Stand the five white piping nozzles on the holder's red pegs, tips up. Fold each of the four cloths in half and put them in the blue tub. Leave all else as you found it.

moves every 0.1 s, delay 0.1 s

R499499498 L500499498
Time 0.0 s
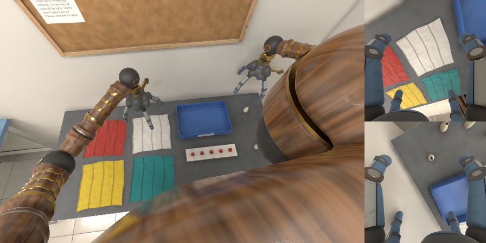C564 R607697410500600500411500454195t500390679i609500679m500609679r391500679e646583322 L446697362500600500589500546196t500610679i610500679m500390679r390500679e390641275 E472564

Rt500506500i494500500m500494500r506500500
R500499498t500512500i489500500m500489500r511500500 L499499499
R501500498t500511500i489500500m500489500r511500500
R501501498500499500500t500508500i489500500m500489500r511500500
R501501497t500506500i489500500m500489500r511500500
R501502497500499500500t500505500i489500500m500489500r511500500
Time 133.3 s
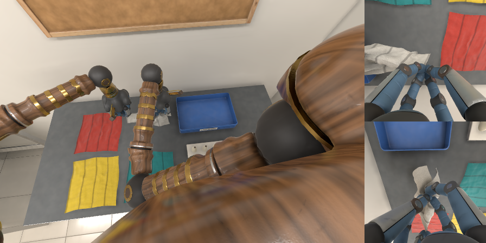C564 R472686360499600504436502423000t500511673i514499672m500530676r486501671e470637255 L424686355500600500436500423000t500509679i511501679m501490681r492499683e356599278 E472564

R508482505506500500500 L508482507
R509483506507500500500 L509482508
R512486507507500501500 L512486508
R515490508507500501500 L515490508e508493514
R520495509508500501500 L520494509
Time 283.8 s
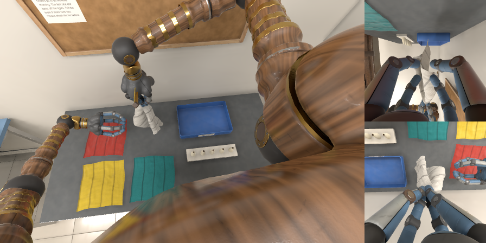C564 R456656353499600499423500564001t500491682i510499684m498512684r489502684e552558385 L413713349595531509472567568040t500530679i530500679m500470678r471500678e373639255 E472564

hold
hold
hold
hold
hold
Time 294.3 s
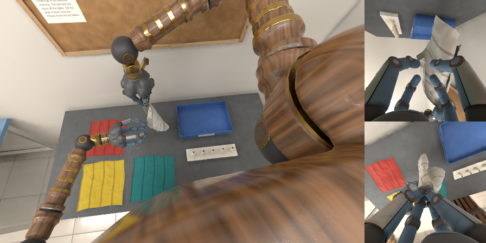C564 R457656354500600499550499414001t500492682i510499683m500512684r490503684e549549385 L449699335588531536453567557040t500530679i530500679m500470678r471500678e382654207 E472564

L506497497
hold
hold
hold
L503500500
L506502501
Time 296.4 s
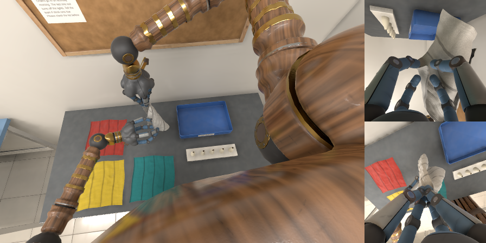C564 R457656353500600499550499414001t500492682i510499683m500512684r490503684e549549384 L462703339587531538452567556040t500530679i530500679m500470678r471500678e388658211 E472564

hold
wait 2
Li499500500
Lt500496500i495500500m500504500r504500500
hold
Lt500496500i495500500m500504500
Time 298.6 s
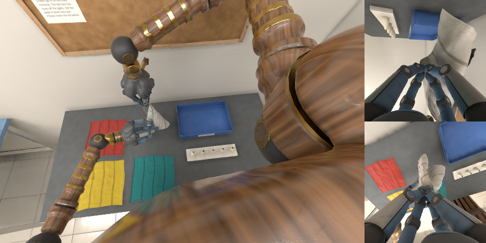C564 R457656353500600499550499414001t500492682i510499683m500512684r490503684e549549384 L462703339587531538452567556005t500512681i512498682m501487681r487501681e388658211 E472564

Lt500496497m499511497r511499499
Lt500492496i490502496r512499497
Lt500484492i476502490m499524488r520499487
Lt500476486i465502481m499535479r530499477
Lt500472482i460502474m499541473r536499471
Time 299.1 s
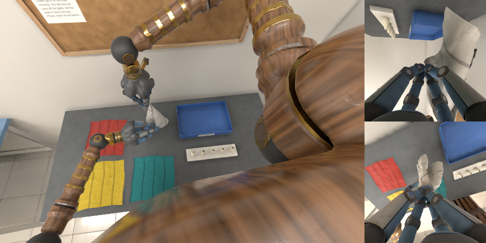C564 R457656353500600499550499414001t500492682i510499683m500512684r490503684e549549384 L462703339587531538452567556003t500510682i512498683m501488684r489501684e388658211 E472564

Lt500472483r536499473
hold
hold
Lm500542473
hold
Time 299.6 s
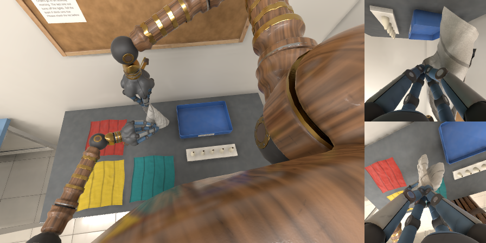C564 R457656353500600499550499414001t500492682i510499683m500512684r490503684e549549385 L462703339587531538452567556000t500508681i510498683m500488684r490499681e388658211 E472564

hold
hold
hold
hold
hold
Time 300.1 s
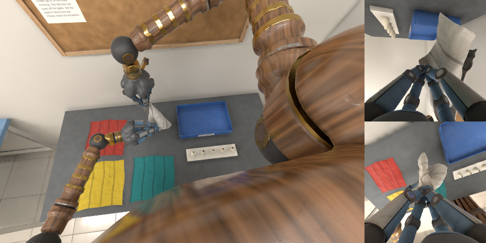C564 R457656353500600499550499414001t500492682i510499683m500512684r490503684e549549384 L462703339587531538452567556000t500507681i510497683m499489684r490499681e388658211 E472564

hold
hold
hold
hold
hold
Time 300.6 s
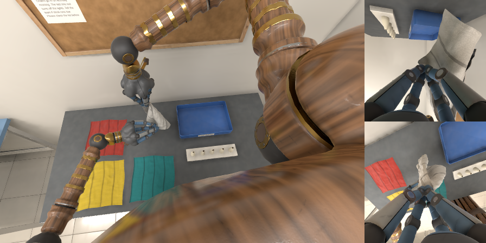C564 R457656353500600499550499414001t500492682i510499683m500512684r490503684e549549384 L462703339587531538452567556000t500507681i510497683m499489684r490499681e388658211 E472564

hold
hold
hold
hold
hold
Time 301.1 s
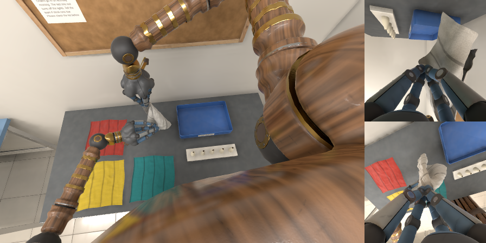C564 R457656353500600499550499414001t500492682i510499683m500512684r490503684e549549384 L462703339587531538452567556000t500507681i510497683m499489684r490499681e388658211 E472564

hold
hold
hold
hold
hold
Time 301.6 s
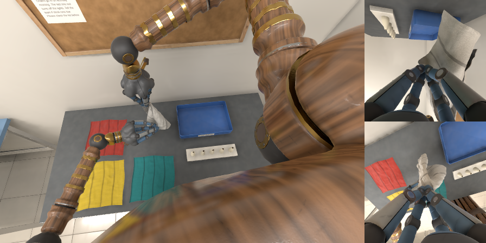C564 R457656353500600499550499414001t500492682i510499683m500512684r490503684e549549384 L462703339587531538452567556000t500507681i510497683m499489684r490499681e388658211 E472564

hold
hold
hold
hold
hold
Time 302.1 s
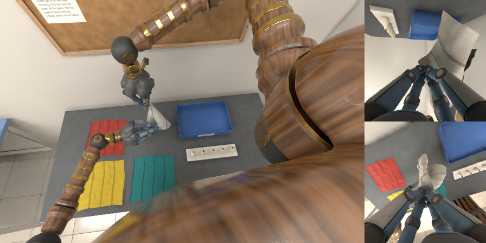C564 R457656353500600499550499414001t500492682i510499683m500512684r490503684e549549384 L462703339587531538452567556000t500507681i510497683m499489684r490499681e388658211 E472564

R502499499501501500500 L500499499
R502499499501503500500
R502499499500504500500 L499499498
R503500498500505500500 L499499498500500501500
R504500498500506500500 L499499498
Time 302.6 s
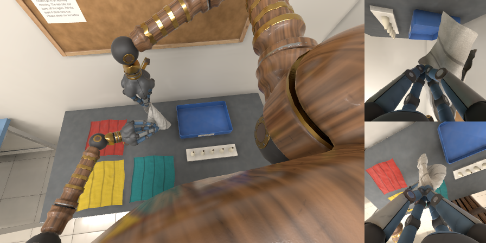C564 R457656354500600499547499412001t500492682i510499683m500512684r490503684e549549384 L462703339587531538452567556000t500507681i510497683m499489684r490499681e388658211 E472564

R504499499500508500500 L499499498500501502500
R504499499500509500500 L498499499
R504500499500510500500 L497499499500500502500
R505500499500511500500e503500500 L497498498499500502500
R505499499500512500500e504499500 L497497498499501503500
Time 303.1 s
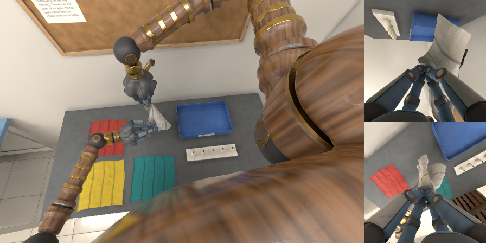C564 R459657353500600499533499406001t500492682i510499683m500512684r490503684e551550384 L460703339587534537450566556000t500507681i510497683m499489684r490499681e386657211 E472564

R506499499500513500500e504500500 L497497498500501503500e490495505
R507500499500514500500 L496497499500501503500
R507500499500515500500 L495496499499501504500
R507501498500517500500 L496496499499501504500
R508500499500517500500 L496496498499501505500
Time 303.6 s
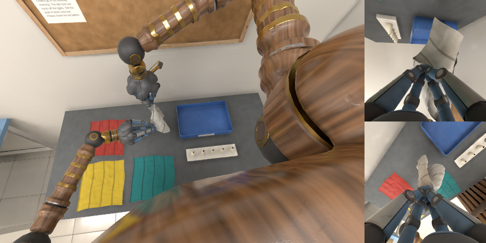C564 R462657353500600499508499400001t500492682i510499683m500512684r489503684e555550384 L458702338585539535447564556000t500507681i510497683m499489684r490499681e381654212 E472564

R508500499500517500500e507500500 L496496498499501505500
R508500499500517500500 L496495499499501505500
R508500498500517499500 L495495499499501505500
R508501498500517499500 L495495499498501505500
R508501499501517500500 L495495499498501506500
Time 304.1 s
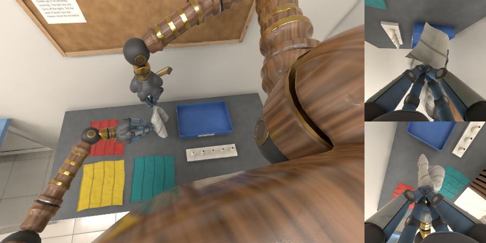C564 R465658353500600499475499403001t500492682i510499684m500512684r489503684e558551384 L455700338582547533443560555000t500507681i510497683m499489684r489499681e375650214 E472564

R508501499501517500500 L495495500499502506500
R508500499500517500500e506502499 L496495499499502506500
R509500499500517500500e506500499 L496494499498502507500
R509500499500517500500e507503499 L496493500498502507500
R509501499500517500500e507504499 L495492501499502507500
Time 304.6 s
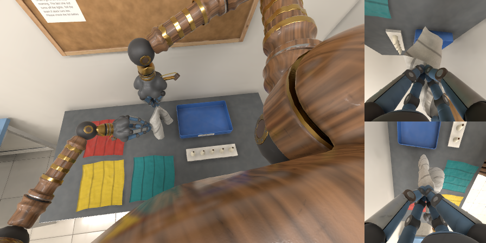C564 R470657353500600500445500416001t500492682i510500684m499512684r489503684e563551384 L452697338576558529437555555000t500507681i510497683m499489684r490499681e368644218 E472564

R509502499500517500500e507505499 L495493500498502508500
R509501499500517500500e508503499 L494491500498502509500
R510501499500517500500 L495490501498502509500
R510502499500517500500 L495490501498502509500
R509502499500517500500 L495490501498502509500
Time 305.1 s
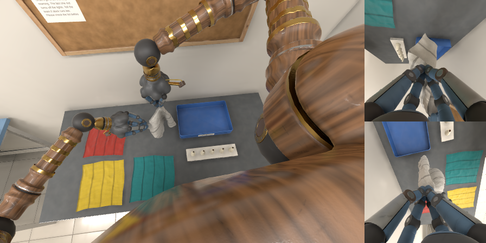C564 R474658353500600500421500438000t500492682i510500684m499512684r489503684e568552383 L448693339568570524432547556000t500508681i510497683m499489684r489499681e361637225 E472564

R509502499500517500500 L496490502498502509500
R510502499500517500500 L496490502497502510500
R510502499500517500500e506503498 L497490502497502510500
R509503499500517500500 L498489502498502510500
R509503499500517500500 L498489502498503510500r534501475e493479526
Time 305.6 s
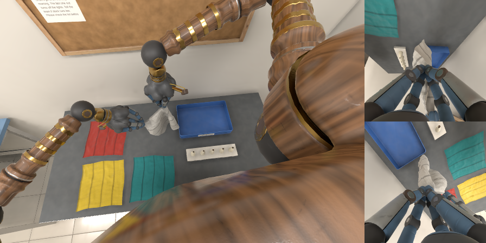C564 R479659353500600500406500467000t500492682i510500684m499512684r490503684e573554382 L445688340555582518426537556000t500508681i510497683m499489684r490499681e355628236 E472564

R509502498500517499500 L498489503498503509500
R509502498500517499500 L499489504497502509500
R508504498501518500500 L500490503497502509500
R508503498501518500500 L500488503498502510500
R509503498500517500500 L500487503498502510500
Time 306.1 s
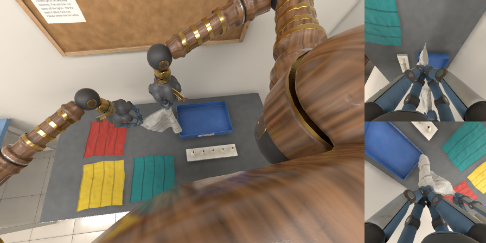C564 R484662353500600500400500499000t500492682i510500684m499512684r490503684e578558381 L443684342540591512423526558000t500507681i510497683m499488684r490499681e352619250 E472564

R509504498500517500500 L500487503497503510500
R508505498500516500500 L499488503497503510500
R508504498500516500500e507505498 L499488503498502510500
R507504497500515500500 L499488503498502509500e504481527
R507504497500514500500 L499488502498502508500
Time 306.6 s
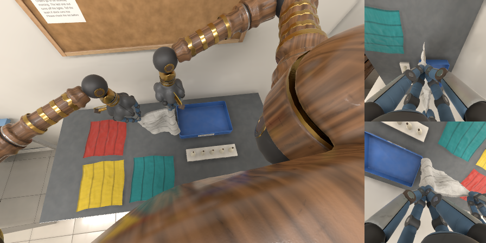C564 R488664352500600500405500530000t500492682i510500684m499512685r490503684e583562379 L442677344523597507422514560000t500507681i510497683m499488684r490499681e353609265 E472564

R506503497501512500500 L499489502498502508500
R505504497501511500500 L500492501498502507500
R503501498500507500500 L500494501
R501500499
L499499498
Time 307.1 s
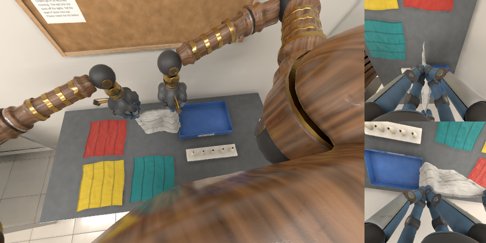C564 R491667352500600500413500550000t500493682i510500684m500512685r490503684e586565378 L441673345511599503422506562000t500507681i510497683m499489684r490499681e355601275 E472564

L499499498500500500500
hold
hold
R499499498 L500500498
L499500498
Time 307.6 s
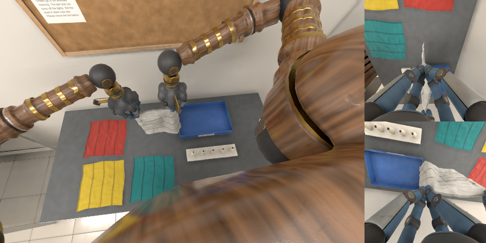C564 R491667352500600500413500550000t500493682i510500684m500512685r490503684e587565378 L441673345511599503422507562000t500507681i509497683m499489684r490499681e355601275 E472564

hold
hold
hold
hold
hold
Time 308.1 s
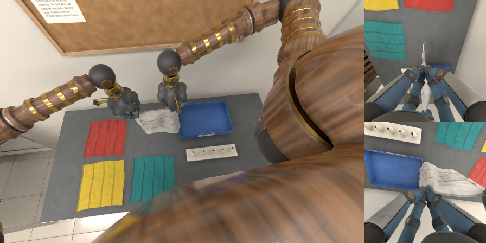C564 R491667352500600500413500550000t500492682i510500684m500512685r490503684e586565378 L441673345511599503422507562000t500507681i509497683m499489684r490499681e355601275 E472564

hold
R502500498500504500500 L500496499499500503500
R503502498500508500500 L500493501499501505500
R504503498500508500500 L500492502499501505500
R504502498500507500500 L500493501499501504500
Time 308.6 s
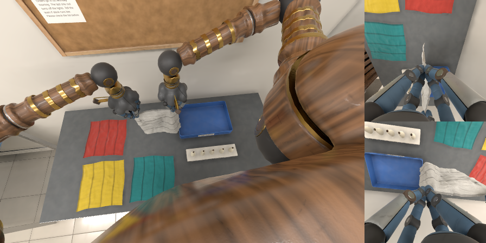C564 R491667352500600500416501555000t500493682i510500684m500512685r490503684e587567378 L441672346507600502422504563000t500507681i509497683m499489684r490499681e356599278 E472564

R502501498501505500500 L500494500499501503500
R501501497501504500500 L499495499499501503500
R501501497500504500500 L499497499
L499498499500500502500
L499499499500500501500
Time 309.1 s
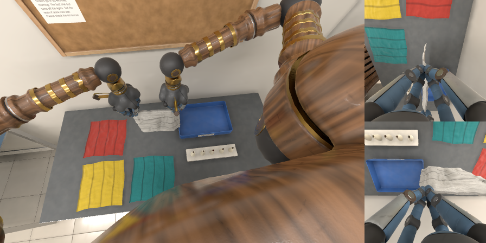C564 R493669351500600500422500563000t500493682i510500684m500512685r490503684e589569377 L441669346501600500423501564000t500507681i510497683m499489684r490499681e358596282 E472564

L500499498
hold
hold
hold
hold
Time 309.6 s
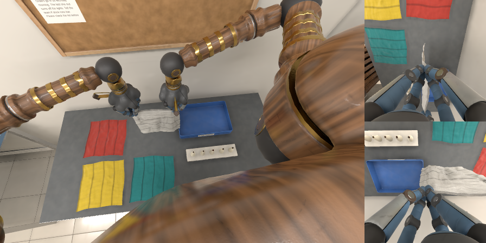C564 R493669351500600500422500563000t500493682i510500684m500512685r490503684e589569377 L441669346500600500423500564000t500507681i510497683m499489684r490499681e358596283 E472564

hold
R500499499500501500500
hold
hold
hold
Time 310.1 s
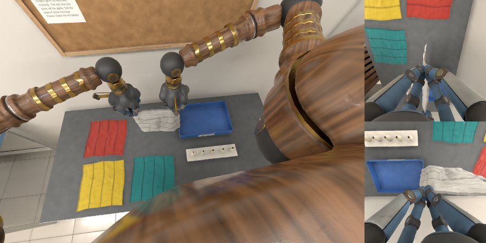C564 R493669351500600500423500564000t500493682i510500684m500512685r490503684e589569377 L441669346500600500423500564000t500507681i510497683m499489684r490499681e358596283 E472564

hold
hold
hold
hold
R503499498 L502499499
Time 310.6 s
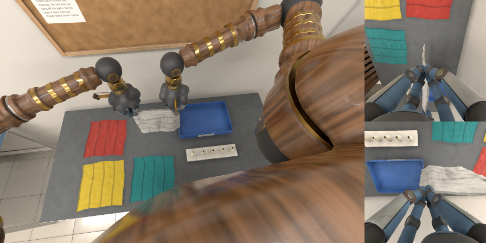C564 R493669351500600500423500564000t500493682i510500684m500512685r490503684e589569377 L441669346500600500423500564000t500507681i510497683m499489684r490499681e358596283 E472564

R506499499 L506499499
R510499500 L511498500
R515500500 L515498501
R521500501 L519498501
R525499502e523490490 L523498502
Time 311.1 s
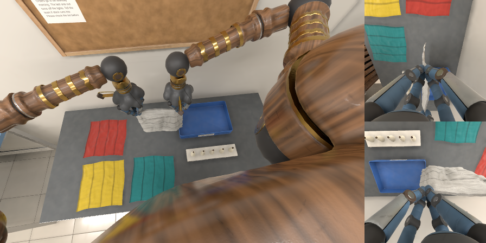C564 R498669352500600500423500564000t500493682i510500684m500512685r490503684e594568375 L446669347500600500423500564000t500507681i510497683m499489684r490499681e361596286 E472564

R529499503 L529497502
R533499504501501500500 L533497503
R535499503 L535498504e524498524
R536499503 L535499504e525499523
R536499503 L535499503e527502521
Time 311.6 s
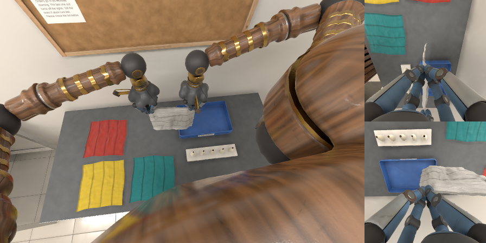C564 R515669354500600500423500564000t500493682i510500684m500512685r490503684e611563366 L463668350500600500423500564000t500507681i510497683m499489684r490499681e371597296 E472564

R536500503 L536499502e528503520
R537500503 L537499502e531502521
R539501503 L538500503e532502520
R540502502 L539501503e533502519
R540502503 L539501502
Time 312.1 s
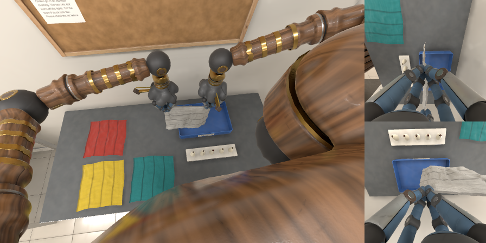C564 R536670357500600500423500564000t500493682i510500684m500512685r490503684e628556351 L483668352500600500423500564000t500507681i510497683m499489684r490499681e387597308 E472564

R537503503 L538502502
R535504503 L536502503
R532505504 L532503504
R529506505500501499500e512492482 L528504505
R525511505e508496488 L524508505
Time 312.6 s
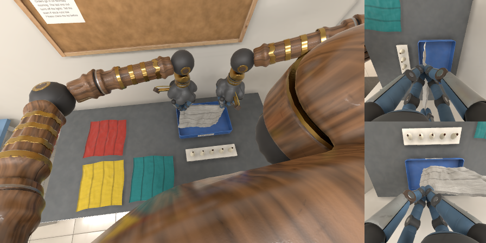C564 R555672360500600500423500564000t500493682i510500684m500512685r490503684e641550334 L502670355500600499423500564000t500507681i510497683m499489684r489499681e404599316 E472564

R520517506 L521514506
R517526505 L517525506e522508503
R514532506 L514533505e520511501
R508534508 L508536507e517513499
R502533510 L502534510
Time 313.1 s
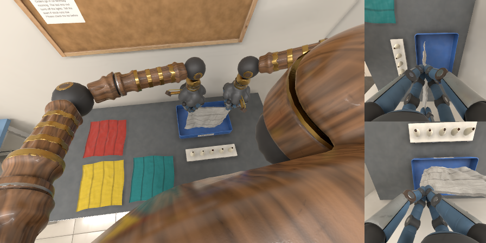C564 R565686364500600500424501565000t500493682i510500684m500512685r490503684e644554330 L513683359500600499423500564000t500507681i510497683m499489684r489499681e416602318 E472564

R498530514 L498530515
R496527518 L496528517
R497524520 L496525520
R498522520 L497523520
R498520520 L497520520
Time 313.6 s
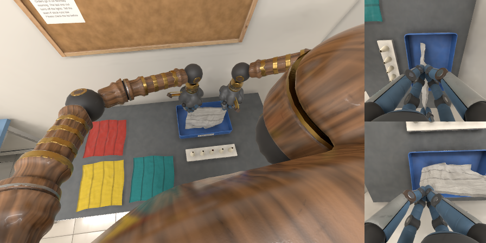C564 R565702373501600499424501565000t500493682i510500684m500512685r490503684e640568336 L512699368500600499423501564000t500507681i510497683m499489684r490499681e423608317 E472564

R498519520 L498518520
R497517519e488514513 L498517519
R497516517e488511513 L497517517
R498515516e489514510 L497515515
R498514515e493523502 L498514514
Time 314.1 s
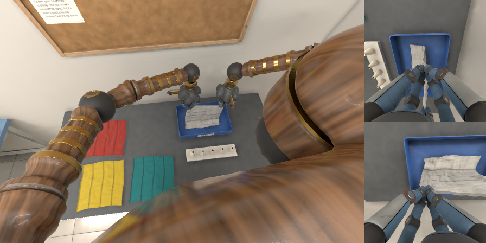C564 R564712384501600499424501564000t500493682i510500684m500512685r490503684e634576342 L511709379500600499423501564000t500507681i510497683m499489684r490499681e431611316 E472564

R498513513e496529496 L498513513
R499513512e495522499 L499513512
R499511511e492515504 L498511511
R497510510e491511506 L498510510
R497509509 L498508509
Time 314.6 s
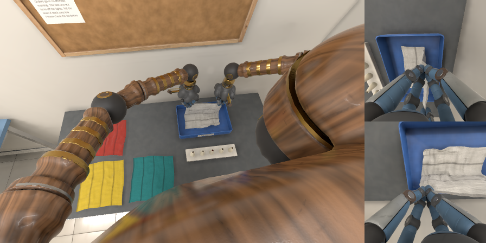C564 R563720392500600500424501565000t500493682i510500684m500512685r490503684e631586342 L510717387500600499423501564000t500507681i510497683m499489684r490499681e440612316 E472564

R498508508 L499508508
R499506507 L499506507
R500505506 L499505504
R500504504 L499504503
R499503503 L498503503
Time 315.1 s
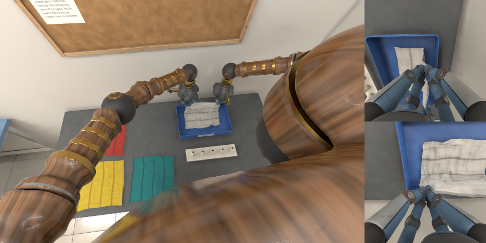C564 R563725397501600500424501565000t500493682i510500684m500512685r490503684e627590345 L510722392500600499423501564000t500507681i510497683m499489684r490499681e448612316 E472564

R498502502 L498502502
R499502502 L499501500
L499500499
hold
hold
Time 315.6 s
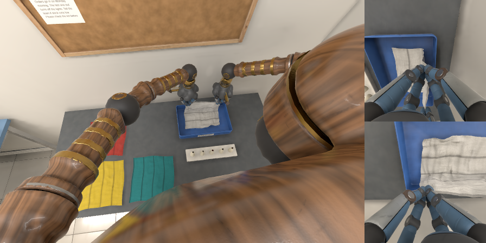C564 R562726398500600500424500565000t500493682i510500684m500512685r490503684e626592345 L509723393500600500423500564000t500507681i510497683m499489684r490499681e451612315 E472564

hold
hold
hold
L498498497
hold
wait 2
